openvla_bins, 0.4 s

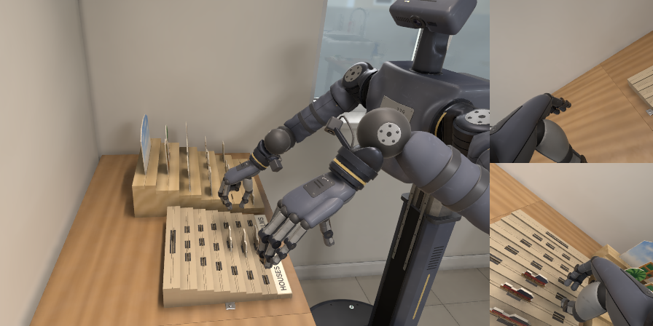R -27 120 1100, -8 90 42, -99 -2 -13, 20, tips 15 29 125, 24 64 126, 6 64 125, -10 40 64, -22 39 58. L 84 134 609, -5 89 45, 95 -9 30, 96, tips 15 12 123, 21 -106 124, 4 -106 125, -13 -107 122, -28 -104 102. Base. Camera 1549, 6 -89 -45

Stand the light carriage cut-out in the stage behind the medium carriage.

148 94 194 130 126 125 53 128 128 128 128 128 128 128 128 128 128 128 128 128 127 129 128 128 128 128 128 128 255 128 128 128 128 128 128 128 128 128 128 128 128 128 128 128 128 128 128
